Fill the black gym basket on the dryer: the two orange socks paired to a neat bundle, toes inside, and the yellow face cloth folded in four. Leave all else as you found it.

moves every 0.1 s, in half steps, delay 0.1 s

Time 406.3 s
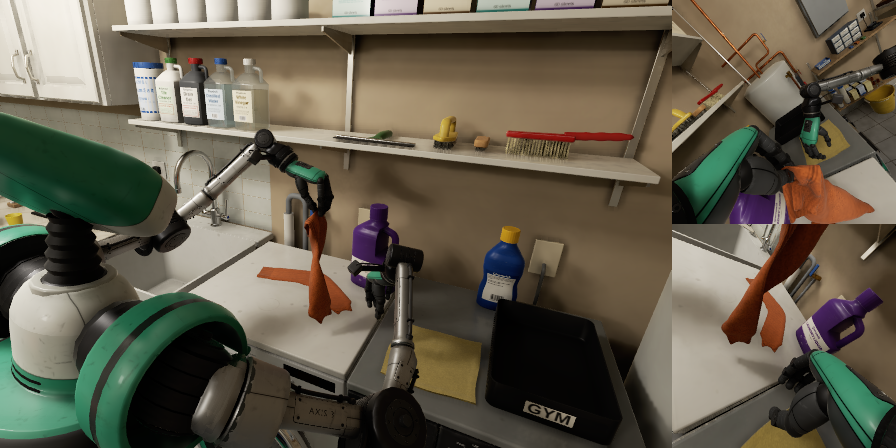C521 R528631448500600500478500598034t515522624i521571625m504571625r487572622l473574609e521615350 L491577473524597491408526530000t515460625i522446626m505446626r487453621l472451609e396585459

hold
hold
hold
hold
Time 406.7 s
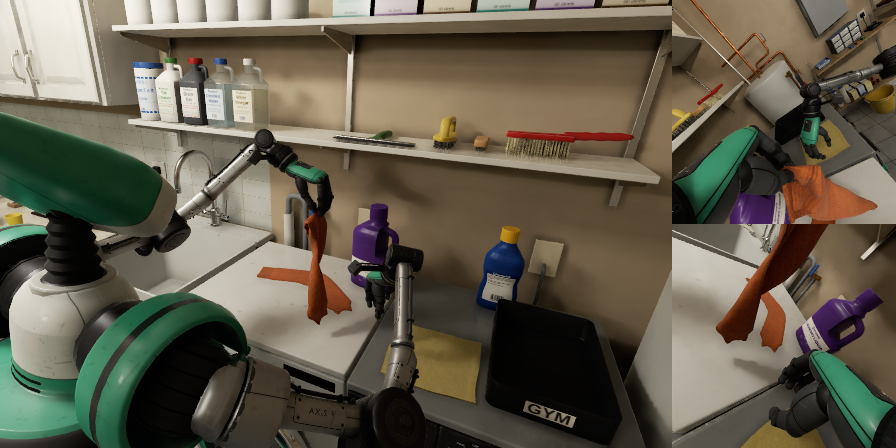C521 R528631448500600500478500598034t515522624i521571625m504571625r487572622l473574609e521614350 L490577473524597491408526530000t515460625i522446626m505446626r487453621l472451609e396585459

hold
hold
hold
hold
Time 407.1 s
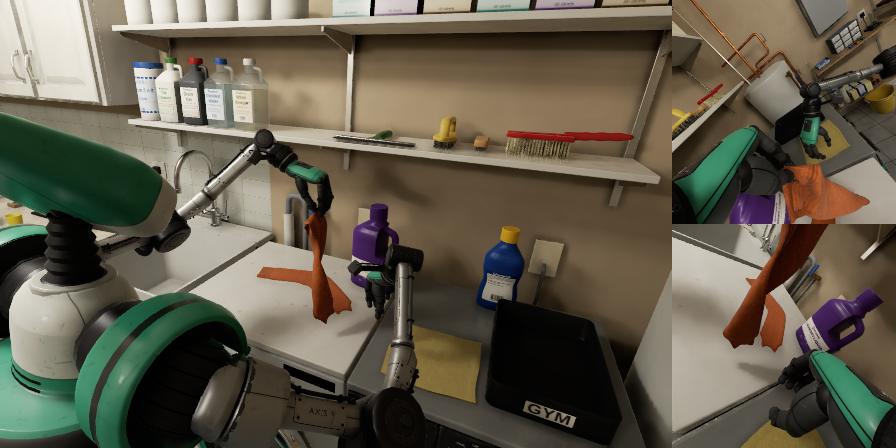C521 R528631448500600500478500598034t515522624i521571625m504571625r487572622l473574609e521614350 L490577473524597491408526530000t515460625i522446626m505446626r487453621l472451609e396585459

hold
hold
hold
hold
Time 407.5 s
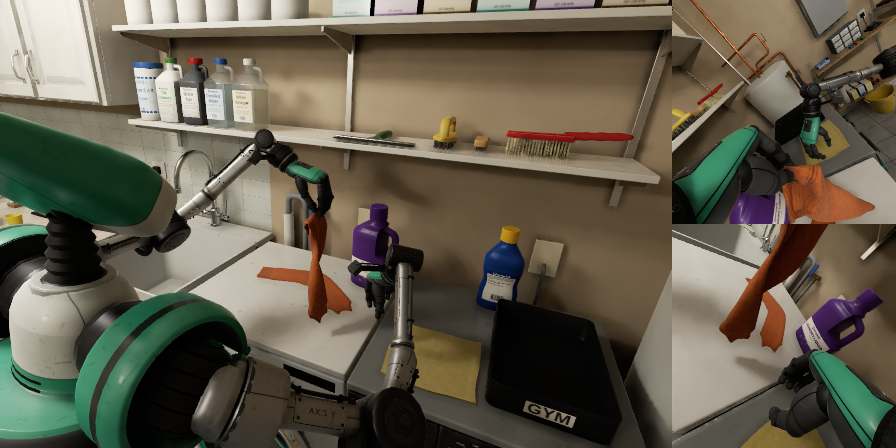C521 R528631448500600500478500598034t515522624i521571625m504571625r487572622l473574609e521614350 L490577473524597491408526530000t515460625i522446626m505446626r487453621l472451609e396585459

hold
hold
hold
hold
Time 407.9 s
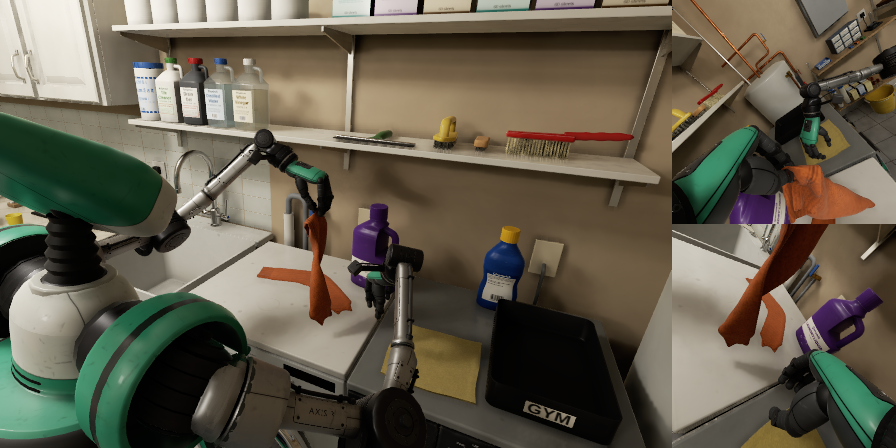C521 R528631448500600500478500598034t515522624i521571625m504571625r487572622l473574609e521614350 L490577473524597491408526530000t515460625i522446626m505446626r487453621l472451609e396585459

hold
hold
hold
hold
